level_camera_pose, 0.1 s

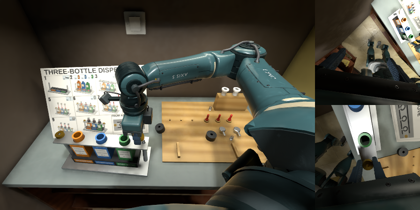R -60 380 283, -1 100 0, 8 0 100, 27. L -381 2 17, 0 100 0, 82 0 58, 110. Base. Head -35 41. Camera 544, 0 66 75, 100 0 0
R485595321499600500508500600027 L405501254500600500582500558110 B500500500 E500500

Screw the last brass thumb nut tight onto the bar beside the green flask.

R487595321500600500508500600021 E501500
